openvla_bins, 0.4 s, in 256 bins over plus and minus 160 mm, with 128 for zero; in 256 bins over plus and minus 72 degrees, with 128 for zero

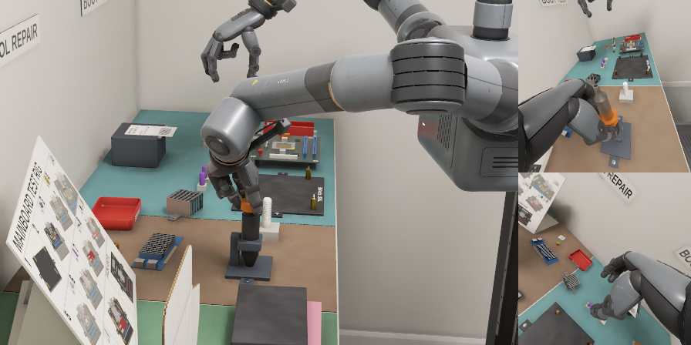R -54 -203 1770, -2 94 34, -99 3 -13, 57, tips 17 10 124, 27 83 125, 6 84 124, -13 40 67. L -20 53 1515, 31 83 47, 45 31 -84, 36, tips 19 -19 124, 26 -73 125, 6 -70 125, -14 -43 57. Base. Camera 696, 3 -94 -34

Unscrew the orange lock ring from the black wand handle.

128 128 128 128 128 128 151 128 128 128 128 128 128 128 128 128 128 128 128 129 127 132 125 199 154 122 126 128 128 128 127 127 128 125 128 128 129 134 128 128 128
